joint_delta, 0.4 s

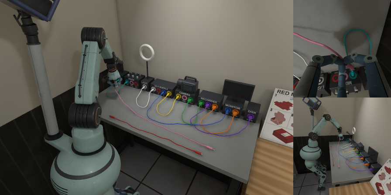R joints -29 29 96 -9 39 -14, 477 267 87, 15 5 -99, 64 75 13, 0, tips 0 -3 130, 9 7 131, -8 4 130. Torso joints 269. Base. Camera -443 -614 786, 70 46 -54, 53 -85 -4

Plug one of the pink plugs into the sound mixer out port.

R511517472463498677510t500514488i479487480m519489481 B500500500
